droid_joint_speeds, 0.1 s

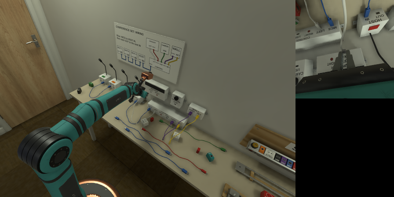R joints -23 1 105 -18 29 24, 773 261 175, 72 14 -68, -19 98 0, 11. Base. Camera 180 -367 880, 53 54 -65, 74 -67 5

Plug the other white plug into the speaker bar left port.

[0.01, 0.07, -0.11, 0.11, 0.17, -0.13, 1.00, 0.000, 0.000, 0.00]
